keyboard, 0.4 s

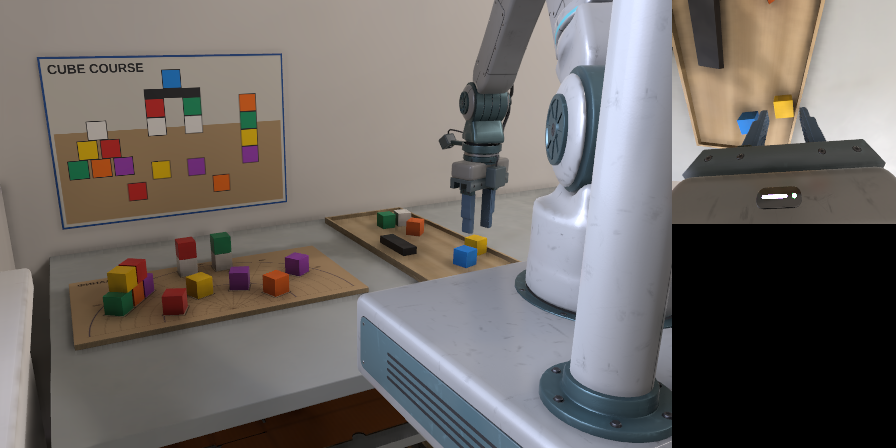R 261 320 1059, 0 100 0, 77 0 63, 44. Base. Camera 382, 0 29 96, 100 1 0

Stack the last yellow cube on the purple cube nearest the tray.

> f23 w1
